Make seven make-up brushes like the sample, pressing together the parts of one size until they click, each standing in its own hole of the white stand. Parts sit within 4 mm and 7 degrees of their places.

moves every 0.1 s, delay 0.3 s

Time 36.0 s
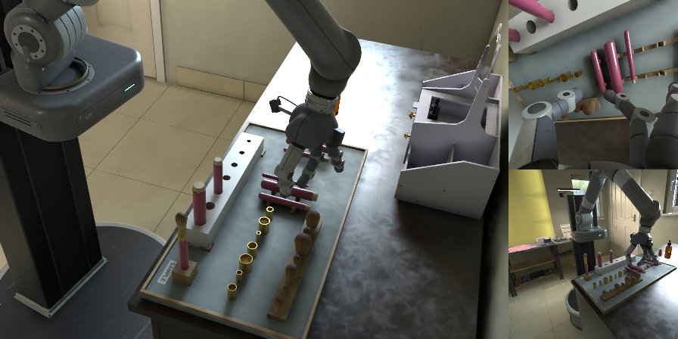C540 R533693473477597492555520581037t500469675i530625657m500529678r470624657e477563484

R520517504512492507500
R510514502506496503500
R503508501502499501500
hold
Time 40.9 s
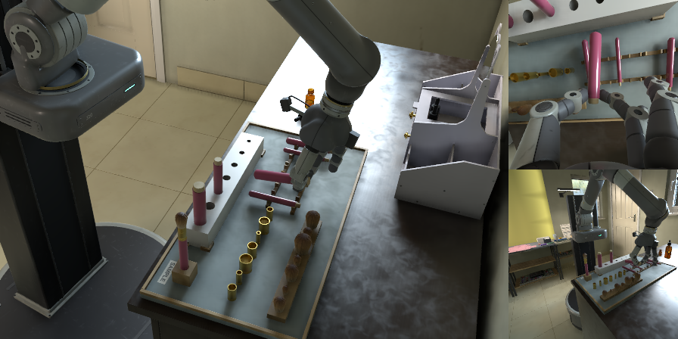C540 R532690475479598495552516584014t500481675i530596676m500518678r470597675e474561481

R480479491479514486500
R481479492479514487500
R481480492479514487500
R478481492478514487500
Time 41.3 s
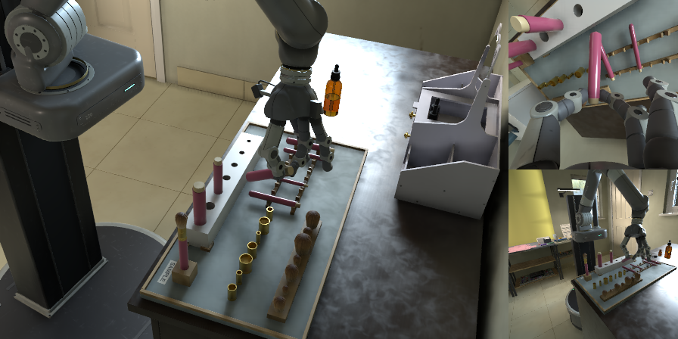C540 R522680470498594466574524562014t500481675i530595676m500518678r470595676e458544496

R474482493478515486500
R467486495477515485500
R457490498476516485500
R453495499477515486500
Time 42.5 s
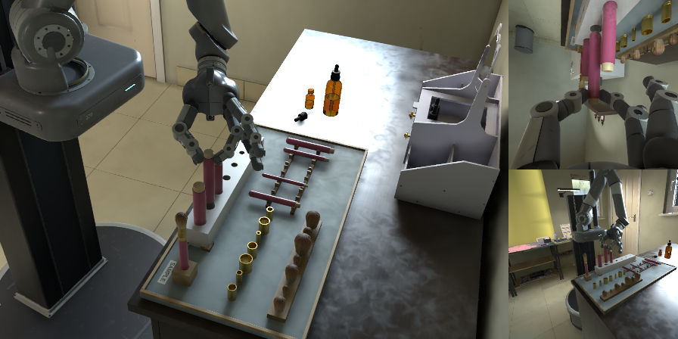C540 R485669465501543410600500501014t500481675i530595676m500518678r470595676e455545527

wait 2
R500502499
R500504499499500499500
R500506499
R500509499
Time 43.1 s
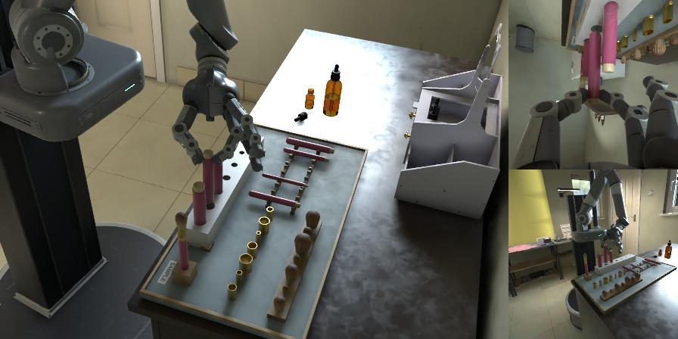C540 R485669465501543410600500501014t500481675i530595676m500518678r470595676e455545527

R500512499
R501514500
R500515500
R500515500
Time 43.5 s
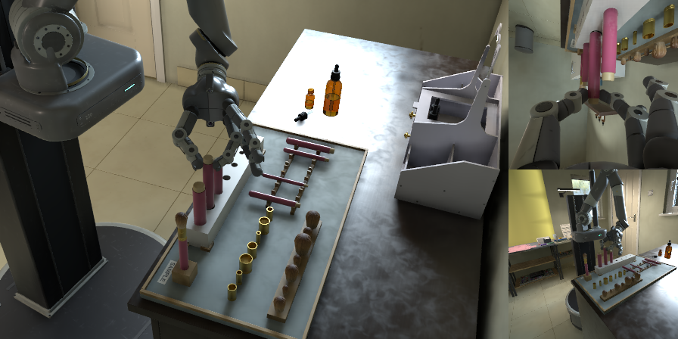C540 R485673464501542409600499501014t500481675i530595676m500518678r470595676e458548529

R500512500
R500507500
R500503500
hold
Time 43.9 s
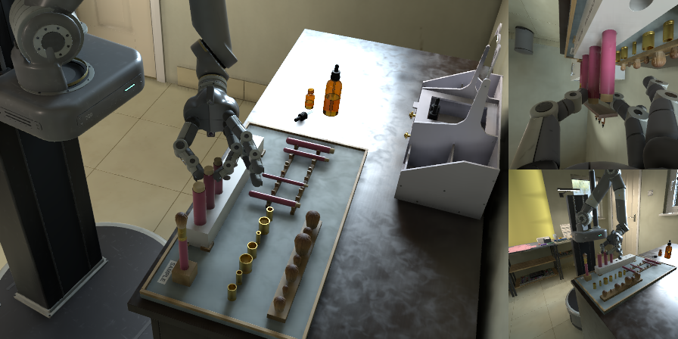C540 R485679464501542409600499501014t500481675i530595676m500518678r470595676e464553531

hold
Rt500515494m500473488
Rt500501500m500499500
Rt500498500m500501500
Rt500498500m500502500
Rt500497499m500502499
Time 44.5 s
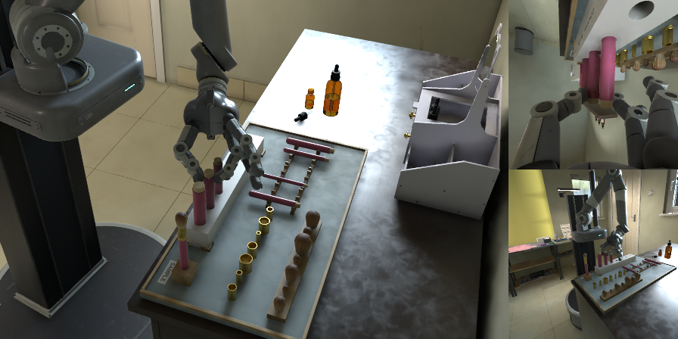C540 R485680464501542409600499501016t500480675i530595676m500519678r470595676e466555532

Rt500492500i500509496m500508500r500508496
Rt500489501i500517491m500510500r500517491
Rt500493501i500523486m500507500r500521487
Ri500519487r500519487
Rr500513489
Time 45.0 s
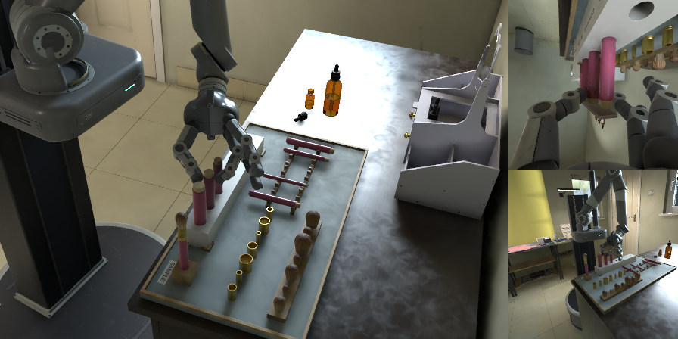C540 R485681464501542409600499501023t500476675i530596676m500523678r470596676e466555532

R501498504502499501500i500508493r500509493
R504495511505497503500
R507491522508494506500
R511487535513491509500i500504496r500504496
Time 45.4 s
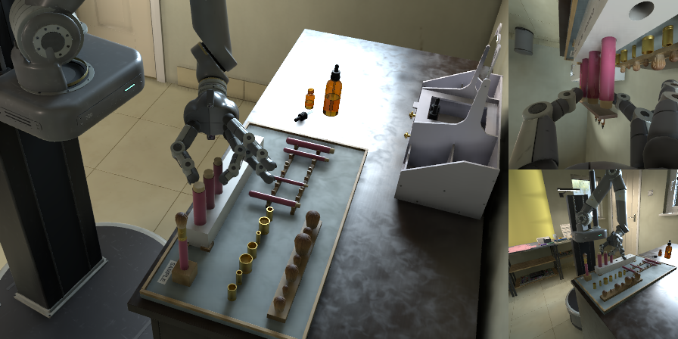C540 R485680464501542409600500501037t500469676i530620661m500529678r470621661e465554531

R515483544517489511500
R517481548518488513500r500504497
R520482548519487514500i500505496r500503497
R522485547520486514500i500503497r500503497
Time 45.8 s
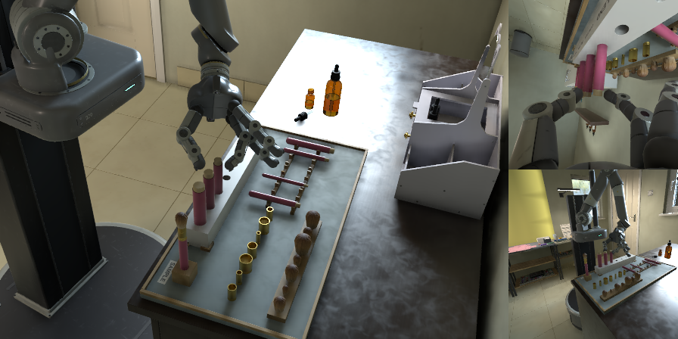C540 R489677474505554416599508510037t500469676i530621660m500530678r470622660e456546527

R527492540520487514500i500503497
R535503530520487514500i500501499
R544514520520486514500
R549522513521486514500
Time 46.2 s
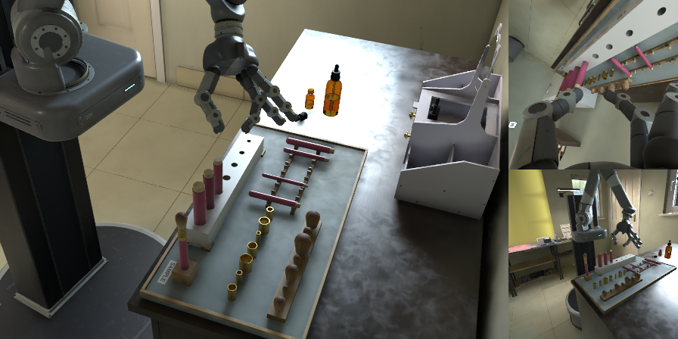C540 R498669498506579439590522538037t500469676i530624657m500530678r470624657e440536517

R552526509521487514500
R553527508521487514500
R552527508521487514500m500499500
R549526508520487513500
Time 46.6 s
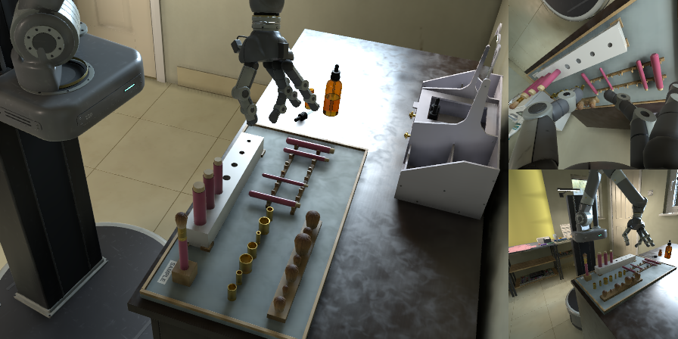C540 R515675507499592461576526560037t500469676i530625656m500530678r470624657e450540513

R546525507518488511500e548547484
R541524506516490510500e542548496
R537522507515491509500e539552494
R534521506514491509500
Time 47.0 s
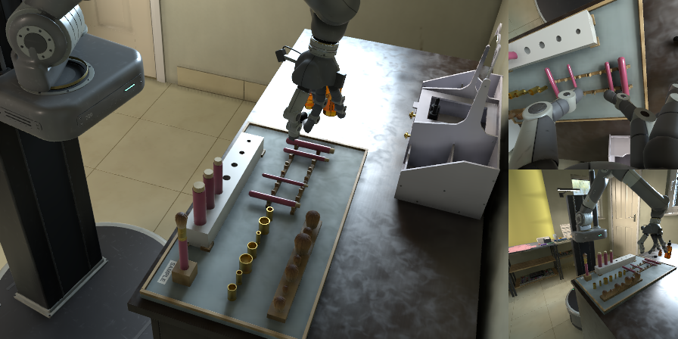C540 R539687513480598491554518582036t500469676i530625657m500529678r470625657e479562502

R530521505512492508500
R526521505510494506500
R517518504507496504500
R508514501503498502500
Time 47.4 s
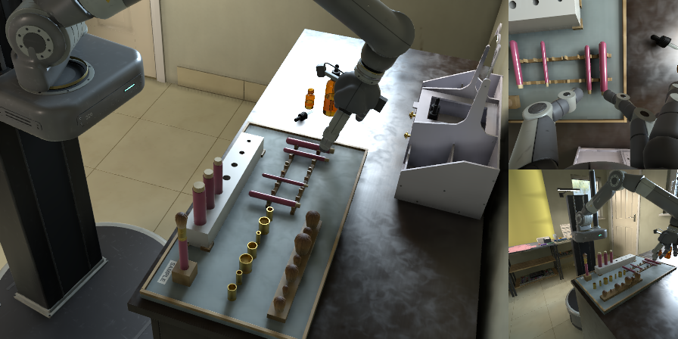C540 R554695516468594506540508591036t500469676i530625657m500529678r470625657e492580500

R503507500
R501502500500500500500
hold
hold
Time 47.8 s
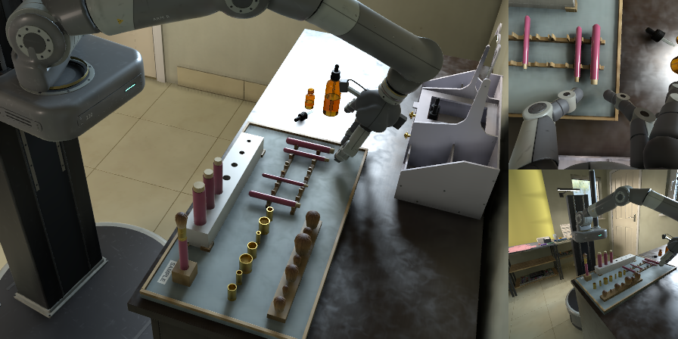C540 R561703518460591514534501594036t500469676i530625657m500529678r470625657e500599499

hold
R500503500
R500506500
R497506500
R494504501
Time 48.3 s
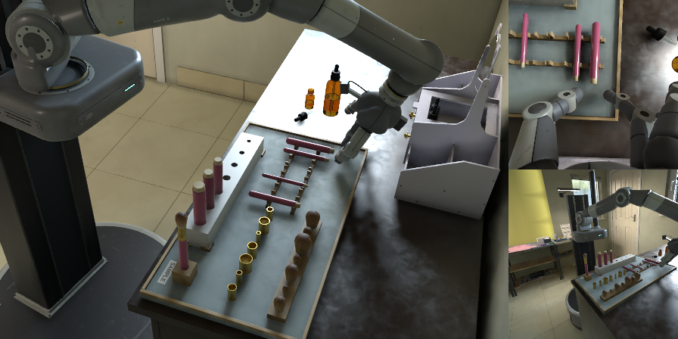C540 R562703518460591514533501594036t500469676i530625657m500529678r470625657e500600499

R491501503
R489500504
R488500505
R488499504
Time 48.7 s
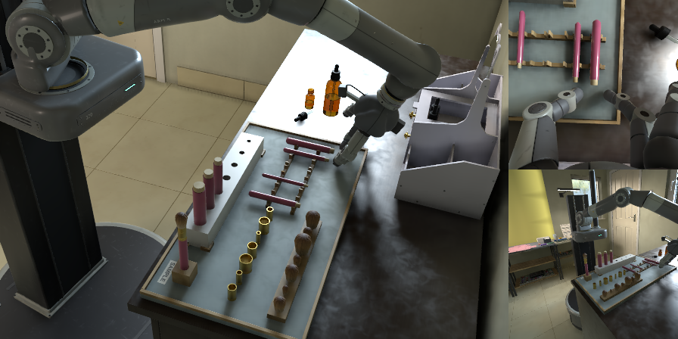C540 R560706518460590514534501594036t500469676i530625657m500529678r470625657e500600499

R490499503
R493500502
hold
R500500500
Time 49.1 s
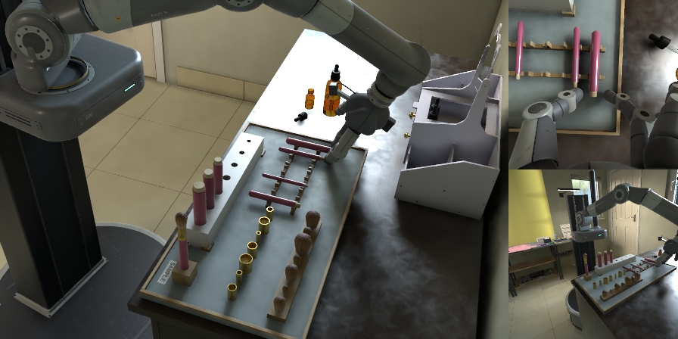C540 R555706520460591514534501594036t500469676i530625657m500529678r470625657e498594499

hold
hold
hold
Rt500504500m500496500
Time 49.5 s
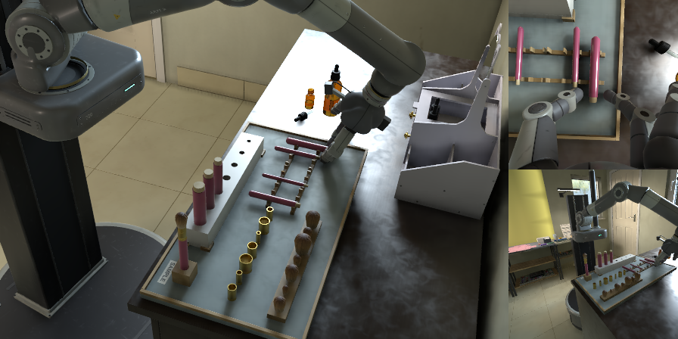C540 R554706520460591514534501594036t500469676i530625657m500529678r470625657e497593499

hold
Rt500504500m500496500
Rt500504500m500496500
Rt500504500m500496500
Rt500504500m500496500
Rt500504500m500496500
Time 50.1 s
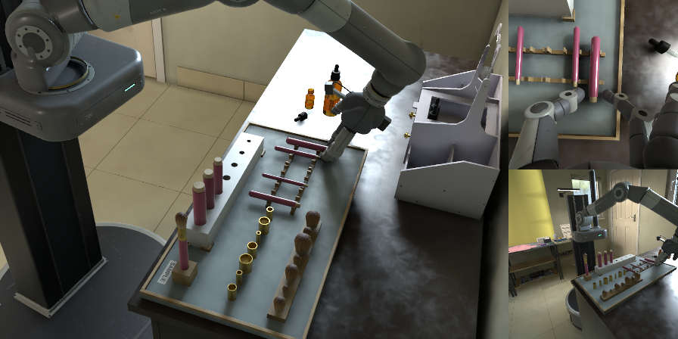C540 R554706520460591514534501594028t500473676i530625657m500525678r470625657e497593499

Rt500504500m500496500
Rt500504500m500496500
Rt500504500m500496500
Rt500504500m500496500
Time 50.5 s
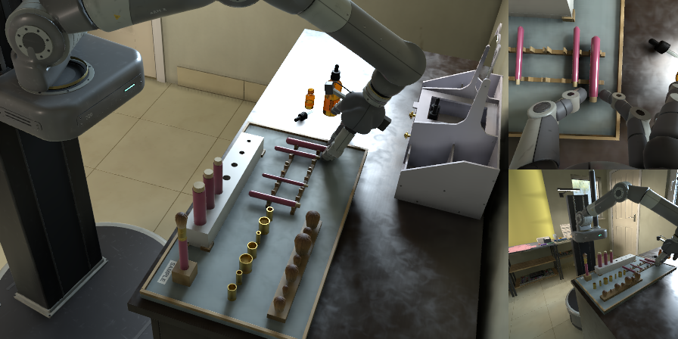C540 R554706520460591514534501594021t500477676i530625657m500521678r470625657e497593499

Rt500499500m500499500
Rt500509496i500496503m500485493r500497503
Rt500519491i500493506m500470484r500493506
Rt500527487i500493506m500461477
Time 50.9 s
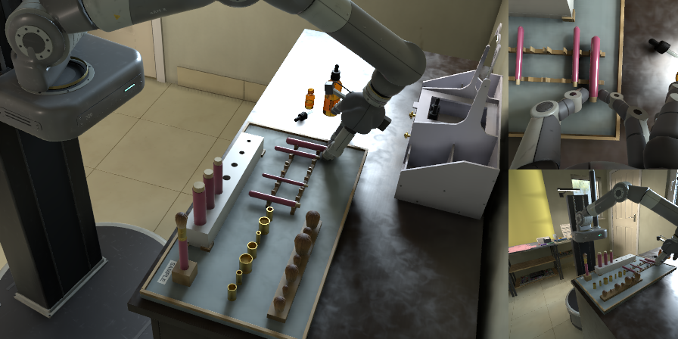C540 R554706520460591514534501594014t500480676i530625657m500518678r470625657e497593499

Ri500492506m500463479r500492506
Rt500525488i500492506r500492506
Ri500492506m500462479r500492506
Ri500492505r500492505
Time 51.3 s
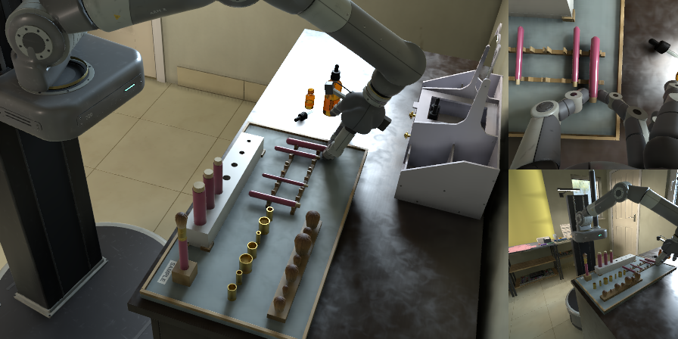C540 R554706520460591514534501594009t500482675i530619662m500515677r470619662e497593499

Ri500492505r500492505
R500496499i500492505r500492505
R500489499i500492505r500492505
R499485499500500499500i500492505r500492504
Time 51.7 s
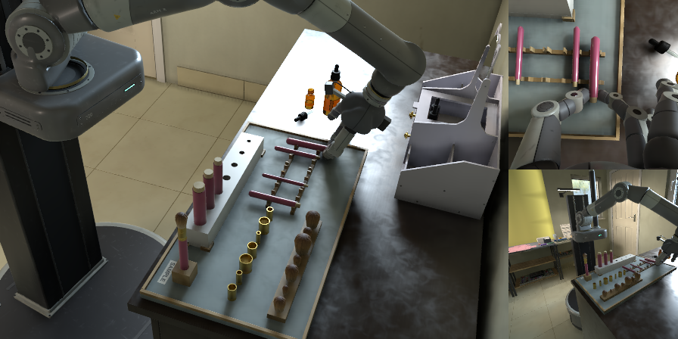C540 R554706520460591514534501594009t500483675i530609669m500515677r470609669e497593499

R498487499499501499500
R493486496495503496500
R485481491490506492500i500499500r500496502
R478474486487509488500e467442504
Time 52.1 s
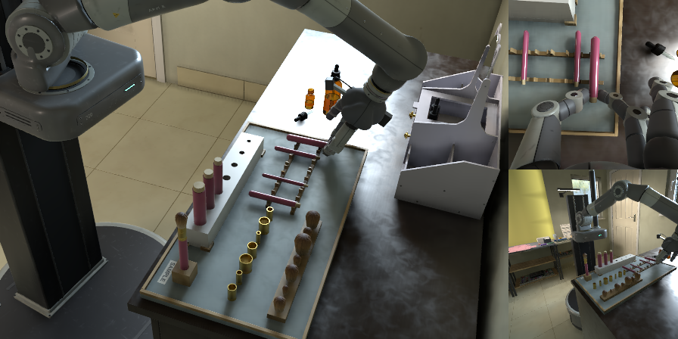C540 R554702520460591514534500594009t500483675i530601674m500515677r470601674e496590498

R473473484484511486500e460442500
R472474483482511486500i500498500e457447502
R470473483481512485500e454451515
R468473483480513484500i500497501
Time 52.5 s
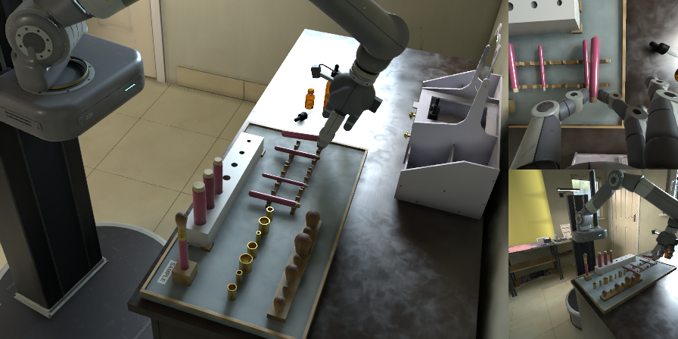C540 R548694516472596504543508590009t500483675i530597675m500515677r470596676e487572499

R467475482480512483500
R466478483480512484500
R465482483480513484500
R464484484479513485500
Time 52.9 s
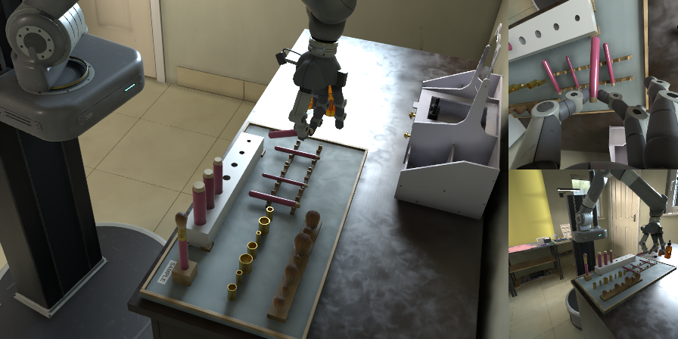C540 R535682508494598480562519576009t500483675i530595676m500515677r470595677e466550505

R463486484479513485500
R463487484478513484500
R462490483478514483500
R462493484477514482500
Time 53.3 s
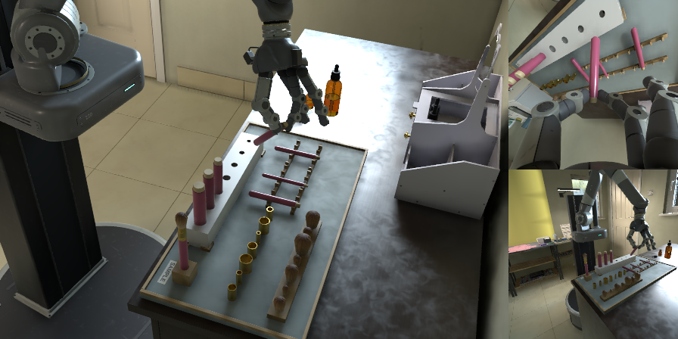C540 R520674500511587452580521556009t500483675i530594676m500515677r470594677e449540516

R465498485478513484500
R470503488481511486500
R479506491486508489500e518521533
R488507495492505494500
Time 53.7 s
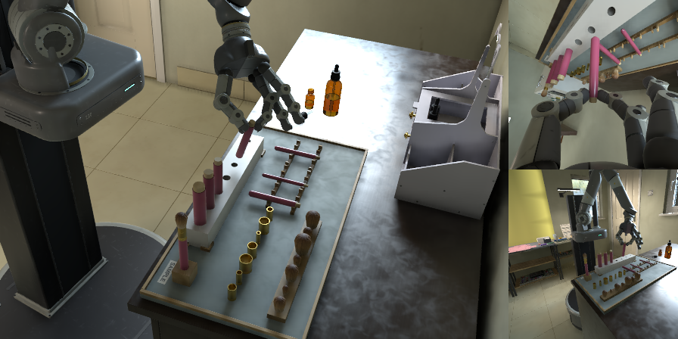C540 R503669492518563425594511532009t500483675i530594676m500515677r470594677e444539526

R494506498496503498500
hold
hold
hold
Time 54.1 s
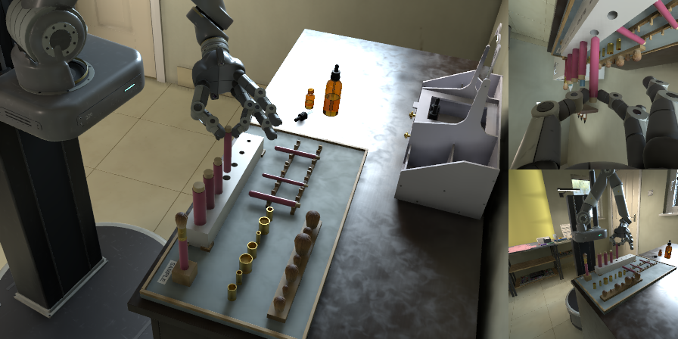C540 R493670487517544412598500519009t500483675i530594676m500515677r470594677e451547538

hold
hold
R500501499
R501503499500500499500
R501506499
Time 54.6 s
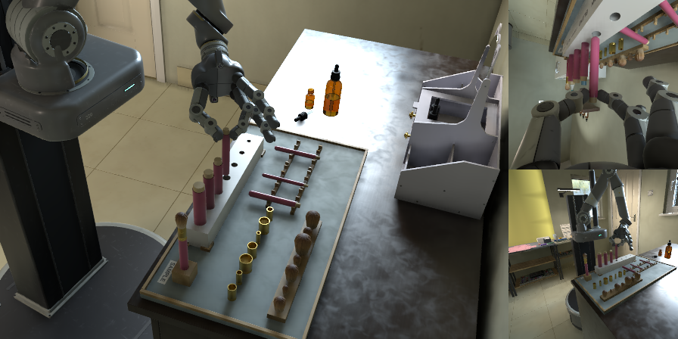C540 R493671487516542411598500518009t500483675i530594676m500515677r470594677e452548540

R500509500
R500512500
R500514500
R500515500
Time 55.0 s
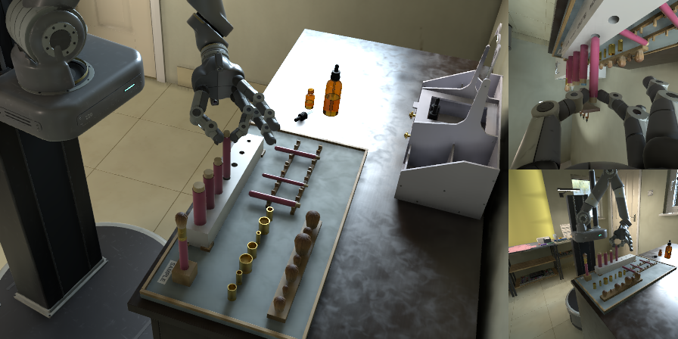C540 R493673487516542411598499518009t500483675i530594676m500515677r470594677e453549540

R500514500
R500511499
R500507499
R500503500
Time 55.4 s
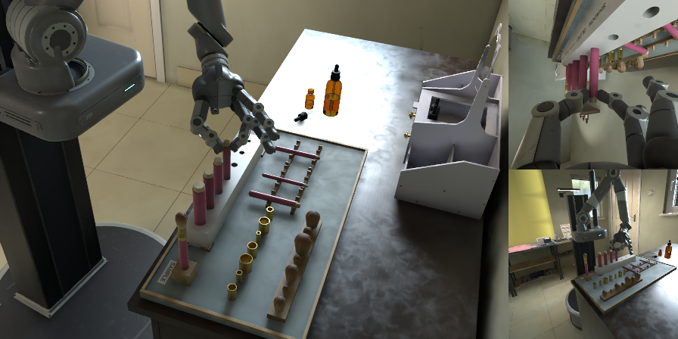C540 R493679487516542411598499518009t500483675i530594676m500515677r470594677e458554544

hold
hold
Rt500519491m500471485
Rt500506497m500489496
Rt500499500m500501500
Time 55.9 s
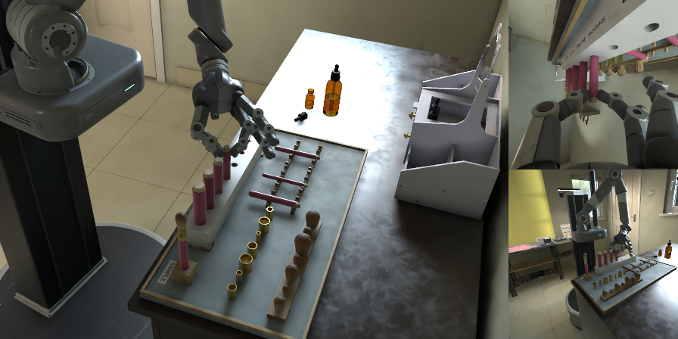C540 R493682487517542411598499518009t500483675i530594676m500515677r470594677e461557545

Rt500498500m500502500
Rt500498500m500502500
Rt500498500
R500500501
R500501504502498502500
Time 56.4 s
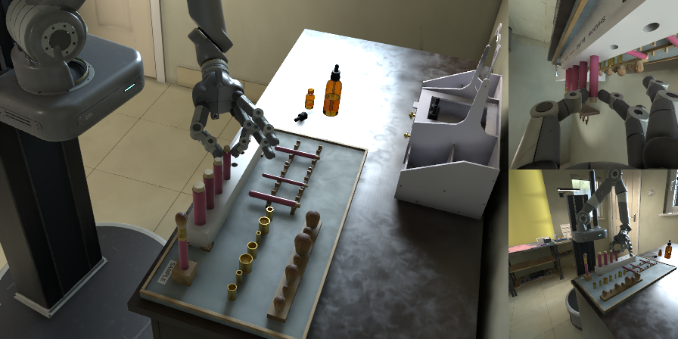C540 R493682487517542411598499518014t500480675i530594676m500518677r470594677e461556545

R500503508506496505500
R504505512511493510500i500507497m500501500r500507496
R511506515516490514500t500499500i500518490m500502500r500517491
R519507516519488516500t500498501i500520489m500503501r500517491
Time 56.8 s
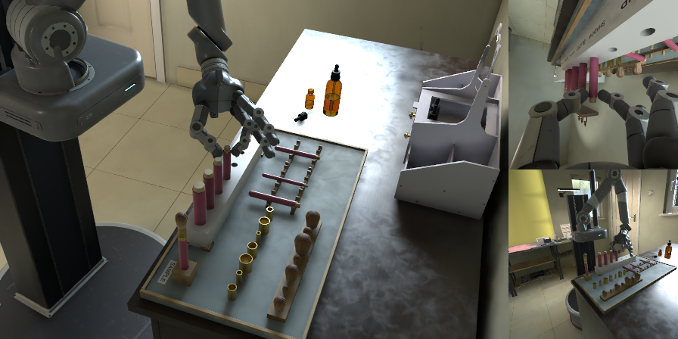C540 R493683489518546413598502521016t500479675i530594676m500518677r470594677e459554543

R525508516520487517500i500519488r500516490
R528507515520488518500t500498501i500514490r500512491
R529506514520488517500i500509492m500501500r500509492
R528506512519488516500i500506495r500509492
